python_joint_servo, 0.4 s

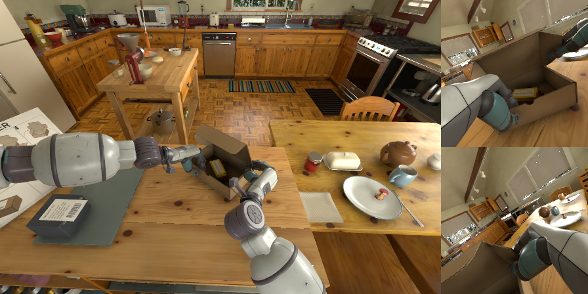R joints 25 15 -41 121 -47 -74 128, 659 -35 128, 86 35 -38, 42 -90 13, 4, tips 24 45 153, 30 68 154, 6 71 156. L joints 87 63 -96 112 48 -25 45, 668 181 59, 10 -27 -96, -87 45 -21, 0, tips 22 -48 153, 31 -65 153, 6 -66 154. Torso joints 524. Base. Head 9 41. Camera 166 12 646, 74 11 -66, 15 -99 0
right.servo_j([0.433, 0.269, -0.714, 2.108, -0.827, -1.287, 2.240])
right.gripper.move(0.004)
right.move_thumb(0.024, 0.045, 0.153)
right.move_index(0.030, 0.068, 0.154)
right.move_middle(0.006, 0.071, 0.156)
left.servo_j([1.514, 1.094, -1.668, 1.951, 0.833, -0.430, 0.792])
left.gripper.move(0.000)
left.move_thumb(0.022, -0.048, 0.153)
left.move_index(0.031, -0.065, 0.153)
left.move_middle(0.006, -0.066, 0.154)
torso.move(0.524)
base.move(0.000, 0.000, 0.000)
head.move(0.151, 0.720)

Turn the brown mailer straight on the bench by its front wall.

right.servo_j([0.566, 0.196, -0.686, 2.183, -0.554, -1.658, 1.961])
right.gripper.move(0.031)
right.move_thumb(0.022, 0.034, 0.153)
right.move_index(0.030, 0.085, 0.154)
right.move_middle(0.006, 0.085, 0.153)
left.servo_j([1.507, 1.091, -1.667, 1.949, 0.827, -0.428, 0.797])
left.move_thumb(0.025, -0.075, 0.141)
left.move_index(0.029, -0.049, 0.145)
left.move_middle(0.007, -0.056, 0.149)
torso.move(0.525)
